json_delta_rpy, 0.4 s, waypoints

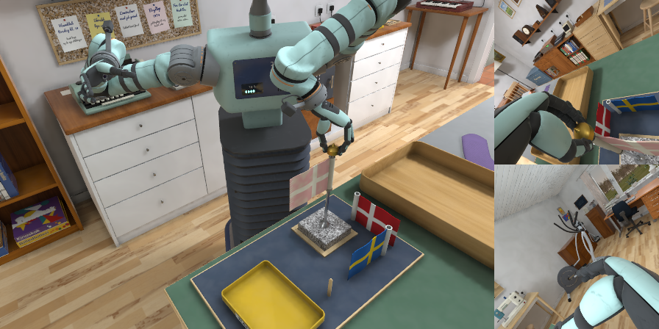R 400 -359 449, 72 69 -9, 68 -72 -11, 81, tips 13 -10 103, 18 89 104, 3 90 105. L 472 100 281, 0 0 -100, -29 -96 0, 16, tips 12 -25 104, 21 -54 105, 6 -52 105. Base. Camera 1079 -129 689, -82 5 -57, 10 99 -6

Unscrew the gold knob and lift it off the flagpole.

{"right": {"position": {"x": 0.3, "y": -0.1, "z": -0.1}, "rotation": {"roll": 0.0, "pitch": -0.1, "yaw": 0.1}}, "left": {"position": {"x": 0.3, "y": 0.1, "z": -0.3}, "rotation": {"roll": 0.3, "pitch": 0.1, "yaw": 47.8}, "grip": 0.01, "thumb": {"thumb_x": 5.2, "thumb_y": -29.2, "thumb_z": -13.3}, "index": {"index_x": -3.0, "index_y": 15.5, "index_z": -5.7}, "middle": {"middle_x": -1.5, "middle_y": 12.1, "middle_z": -6.0}}}
